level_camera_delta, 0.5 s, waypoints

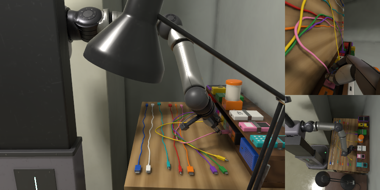R 261 350 757, 61 79 -4, 7 0 100, 0, tips 13 30 104, 14 48 105, 5 36 62, -8 34 55. Base. Camera 392, 0 28 96, 100 1 0

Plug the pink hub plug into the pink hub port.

R507498498500500503501t501519494i503481493m500500497r500500498 B500500500
